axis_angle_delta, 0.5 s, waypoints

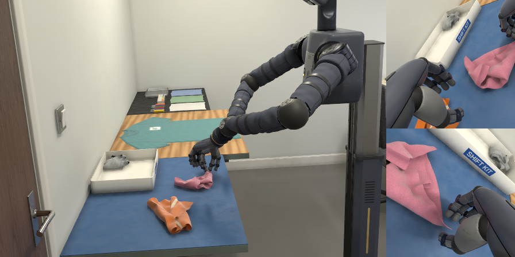R 522 -117 30, 0 0 -100, 100 -4 0, 28, tips 15 25 125, 21 68 126, 4 69 125, -13 69 122, -28 71 109. L 549 126 133, 14 -10 -99, -77 61 -17, 40, tips 15 -19 124, 21 -74 126, 4 -74 126, -13 -75 121, -28 -77 109. Base. Camera 556 1844 748, 2 -97 -26, -100 0 -6

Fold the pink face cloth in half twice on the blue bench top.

right position: 0.0 0.1 -0.8; rotation: 0.36 -0.35 0.87 0.1; gripper: 1.9; thumb: 0.0 0.5 0.0; index: 0.0 -0.7 0.0; middle: 0.0 -0.5 0.0; ring: 0.0 -0.5 0.0; little: 0.1 -0.5 0.0
left position: 0.0 0.0 0.0; gripper: 4.0; thumb: 0.0 0.0 0.0; index: 0.0 0.0 0.0; middle: 0.0 0.0 0.0; ring: -0.1 0.0 0.1; little: 0.0 0.0 0.0
base: 0.0 0.0 0.0
